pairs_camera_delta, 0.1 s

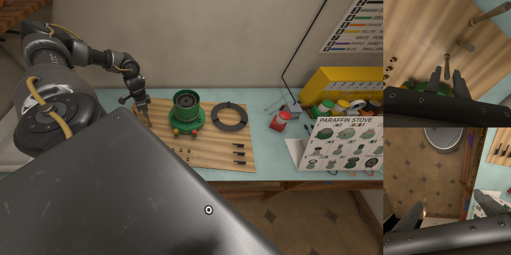R 423 209 262, 0 57 82, -31 -78 54, 110. L -254 -82 835, 0 57 82, -29 -79 54, 26. Base. Head 43 56. Camera 779, 0 -56 -83

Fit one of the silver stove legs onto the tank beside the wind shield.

R: position x=+0 y=+0 z=+0 | L: position x=+0 y=+0 z=+0 rotation rx=+0.0 ry=+0.4 rz=-0.3 grip=-26 | base forward=+0 left=+0 turn_left=+0.0
